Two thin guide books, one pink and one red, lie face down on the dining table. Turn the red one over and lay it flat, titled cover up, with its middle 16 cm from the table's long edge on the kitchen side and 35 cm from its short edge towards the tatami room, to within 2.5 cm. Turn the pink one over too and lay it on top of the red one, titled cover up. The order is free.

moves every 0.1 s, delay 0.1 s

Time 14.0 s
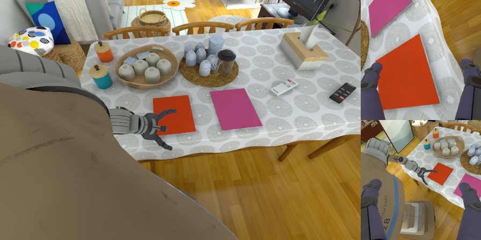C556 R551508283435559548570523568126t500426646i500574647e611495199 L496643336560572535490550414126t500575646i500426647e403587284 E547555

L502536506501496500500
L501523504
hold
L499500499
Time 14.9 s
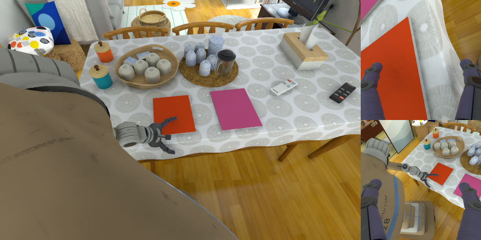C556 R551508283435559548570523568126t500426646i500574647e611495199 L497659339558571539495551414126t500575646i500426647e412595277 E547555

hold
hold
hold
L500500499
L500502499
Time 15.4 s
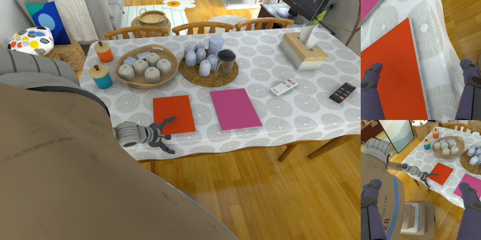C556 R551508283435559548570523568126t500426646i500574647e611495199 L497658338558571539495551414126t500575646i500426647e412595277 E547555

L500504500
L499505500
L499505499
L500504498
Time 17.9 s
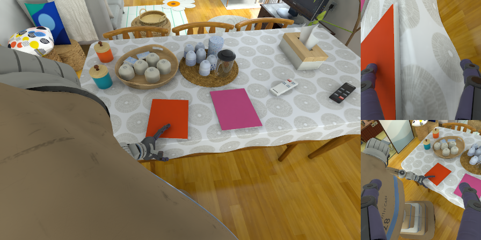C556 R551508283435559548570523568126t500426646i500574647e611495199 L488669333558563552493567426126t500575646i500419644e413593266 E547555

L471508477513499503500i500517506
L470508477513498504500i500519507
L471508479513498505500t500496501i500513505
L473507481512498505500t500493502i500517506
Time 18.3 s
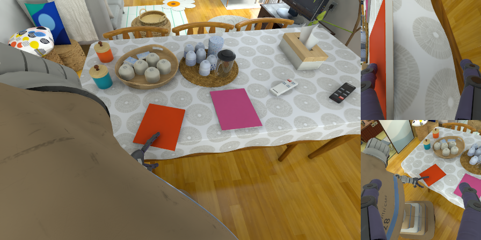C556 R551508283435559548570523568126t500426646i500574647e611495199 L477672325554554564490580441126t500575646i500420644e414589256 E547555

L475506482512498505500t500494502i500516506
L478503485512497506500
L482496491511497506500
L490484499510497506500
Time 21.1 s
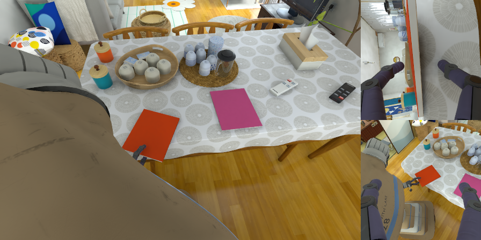C556 R551508283435559548570523568126t500426646i500574647e611495199 L467661319537518591493598483054t500536646i500466646e428590244 E547555

L500497501503498499500t500496501i500502501e502506506
L500495501505497498500t500497500i500505500
L501495501506497497500t500496501i500504501
L501497501506497498500t500495500e515509503
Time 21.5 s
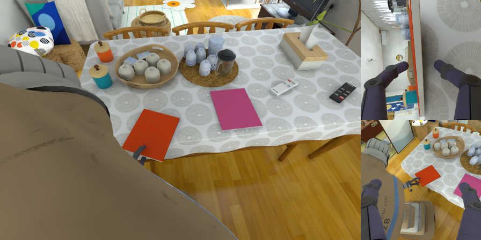C556 R551508283435559548570523568126t500426646i500574647e611495199 L467659319535513593495599488039t500529646i500473646e428592246 E547555

Lt500494499i500508498
Lt500484495i500523492e502504506
L499498500501499499500t500496500i500505500
L499497501502499499500t500501501i500496502e504505504
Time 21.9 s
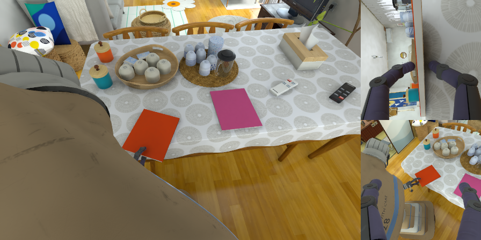C556 R551508283435559548570523568126t500426646i500574647e611495199 L468659320533509594497600492014t500518643i500487643e432595248 E547555

L500498500503498499500t500501501i500499501e508506504
L500498500t500501501i500496501
Li500499501
Lt500501501
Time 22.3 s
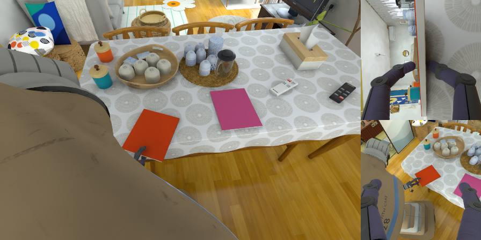C556 R551508283435559548570523568126t500426646i500574647e611495199 L468658320532505595498600495020t500519645i500483645e434597249 E547555

Lt500496501i500503501
hold
Lt500495500i500505500
Lt500494500i500505500
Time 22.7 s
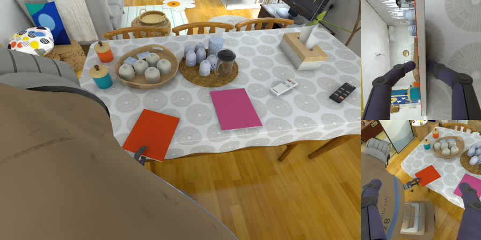C556 R551508283435559548570523568126t500426646i500574647e611495199 L468658320531505595498600495016t500517646i500484647e435597249 E547555

Lt500494500i500505500
Lt500494500i500505500
Lt500500499i500505500
Lt500493497i500509496
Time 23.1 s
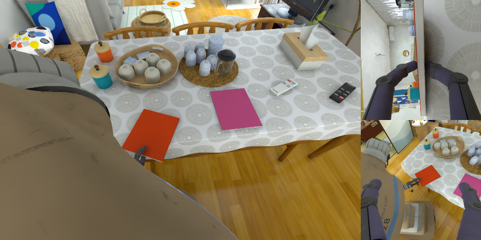C556 R551508283435559548570523568126t500426646i500574647e611495199 L468658320531505595498600495007t500512647i500488647e435597249 E547555

Lt500483491i500524487
Lt500473485i500534478
Lt500472484i500536476
hold
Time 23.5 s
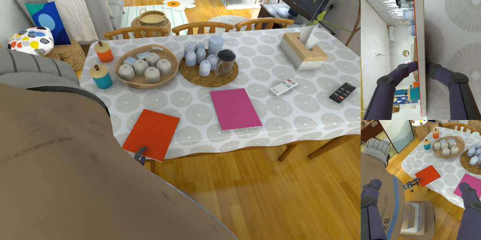C556 R551508283435559548570523568126t500426646i500574647e611495199 L468658320531505595498600495003t500511646i500490646e435597249 E547555

hold
Li500536476
hold
hold
L499499499
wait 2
L497490499503500509500
L495480499505500518500
L492473498507500525500
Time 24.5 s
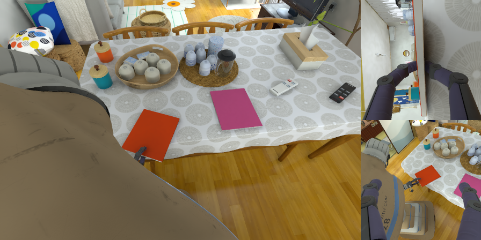C556 R551508283435559548570523568126t500426646i500574647e611495199 L467657320531505595494600496003t500510646i500490646e433596249 E547555

L490471498509501530500
L489469498511501534500
L488469498512501537500
L487472498513502540500
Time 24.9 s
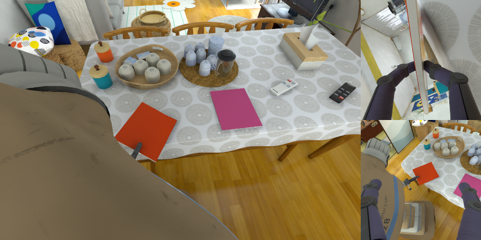C556 R551508283435559548570523568126t500426646i500574647e611495199 L464645319529508595453588507003t500510645i500490646e420589249 E547555

L486478498513502541500e483486502
L485485498514502544500e490488499
L484492497515503546500e495491496
L484496497515503546500e498494496
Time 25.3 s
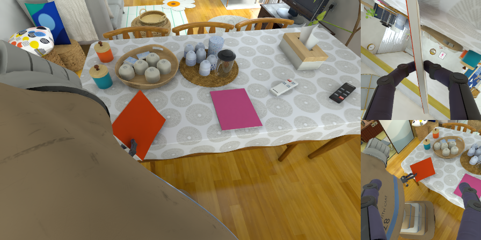C556 R551508283435559548570523568126t500426646i500574647e611495199 L458636318527508596412542521003t500510645i500490646e412583250 E547556

L484498497515503547500e499495495
L484501498515503547500e500497497
L484504498515503546500e502500497
L484510498515504545500e506504497
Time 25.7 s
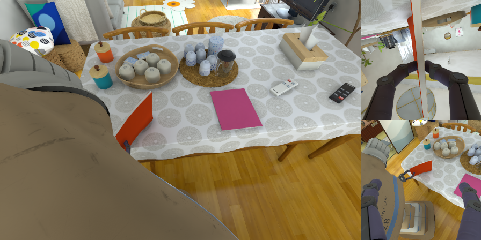C556 R551508283435559548570523568126t500426646i500574647e611495199 L451636318527506596408473528003t500510646i500490646e411581249 E547555

L485517498514504543500e511509497
L486522498513503540500e517515498
L487526498512503538500e522519498
L489528498511502535500e526523502
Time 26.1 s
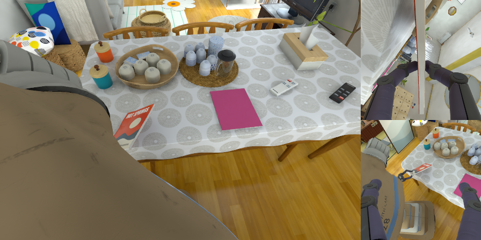C556 R551508283435559548570523568126t500426646i500574647e611495199 L445643317530505595446418521003t500510645i500490646e416584248 E547555

L491527498510502531500e528524505
L492523499509502527500e527520506
L494517499506502521500
L496512499503501512500
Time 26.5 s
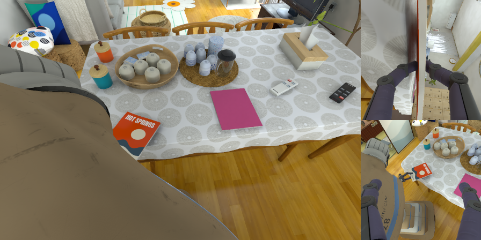C556 R551508283435559548570523568126t500426646i500574647e611495199 L441654316531505595490401508003t500510645i500490646e427594249 E547556

L498507500501500504500
hold
hold
hold
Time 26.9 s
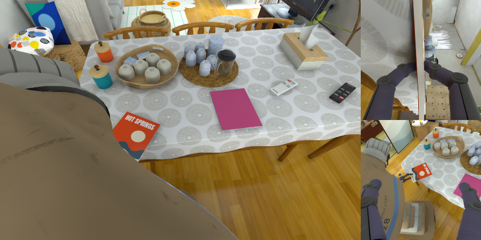C556 R551508283435559548570523568126t500426646i500574647e611495199 L440658316532505595501400505003t500510645i500490646e432597251 E547555

hold
hold
L499500500
L499500501
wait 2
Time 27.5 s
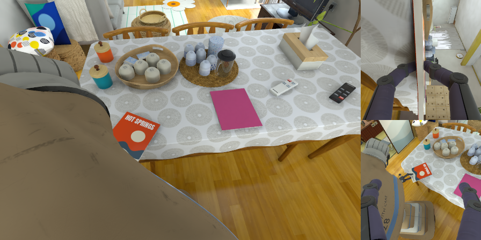C556 R551508283435559548570523568126t500426646i500574647e611495199 L440658316532505595501400505003t500510645i500490646e432597251 E547555

hold
Lt500486494i500521490
L499499498t500501500i500501500
L498499496500501501500t500502500i500498500
L498499493500502501500t500504500i500496500
L499499487499504500500t500510499i500490499
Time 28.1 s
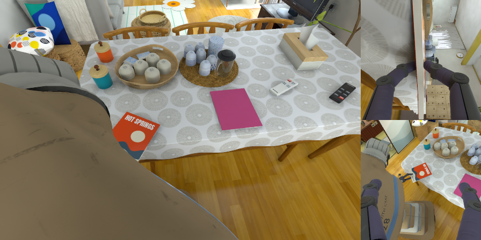C556 R551508283435559548570523568126t500426646i500574647e611495199 L440658315533506594502400505008t500512646i500487647e432597251 E547555

L501499480497506501500t500514500i500486499
L504497476496509502500t500510500i500489499
L507495477496513502500i500494500
L509491482495515503500
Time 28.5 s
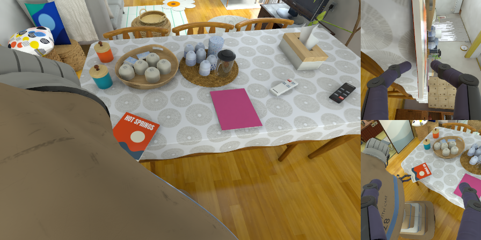C556 R551508283435559548570523568126t500426646i500574647e611495200 L441658307542511590505401509033t500525646i500475646e429595249 E547555

L510488487494517503500e452472511
L509486493494517504500e446470523
L509487500495516504500e452473534
L507491509494510504500e462478537
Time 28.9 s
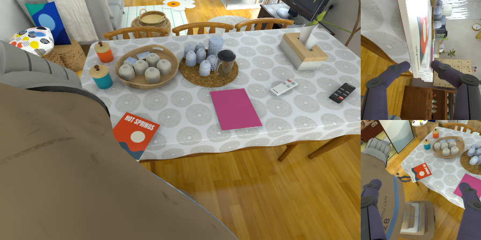C556 R551508283435559548570523568126t500426646i500574647e611495200 L446653302561521576513402516034t500525646i500475646e411585254 E547555

L507494516494504505500e472483535
L506496520495501505500e480487535
L505496521495500505500e484489534
L505496521496500504500e488490528
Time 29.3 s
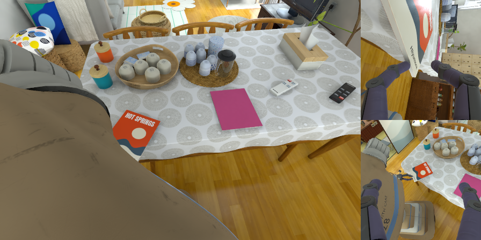C556 R551508283435559548570523568126t500426646i500574647e611495199 L449652309564531570521405523034t500525646i500474646e398577269 E547555

L505497520497500503500i500501500
L504498517
L502498513i500502501
L501498507
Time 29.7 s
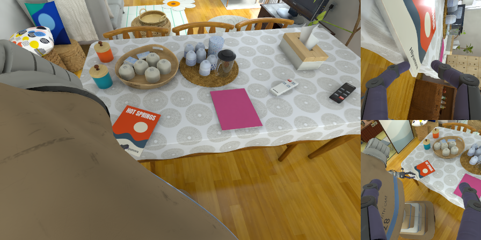C556 R551508283435559548570523568126t500426646i500574647e611495199 L451651317562537569524407527034t500525646i500474646e394573278 E547555

hold
L500499500
hold
Li500502499
hold
L502496499499500500500t500507500i500495499
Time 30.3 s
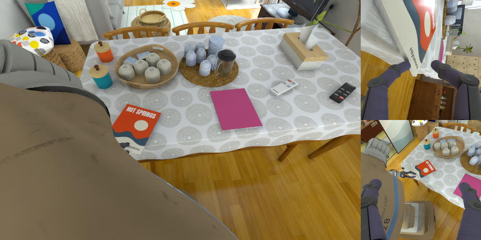C556 R551508283435559548570523568126t500426646i500574647e611495199 L451651318563536569524407527033t500525646i500475647e394573280 E547555

L506489497497499500500i500493499
L513482496494499499500t500507500i500491500e493488516
L525480498492498499500t500508500i500490500e496492523
L536483501492498499500t500507500i500492500e501501524
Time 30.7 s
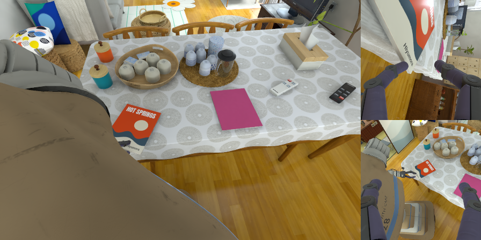C556 R551508283435559548570523568126t500426646i500574647e611495199 L454647317562539568524408532045t500532646i500470646e393570283 E547555

L545487504491497499500t500510500i500489500e505509517
L553491507491497499500i500493500
L561494510490497499500t500511500i500488500
L564497512490497499500t500507500i500493500
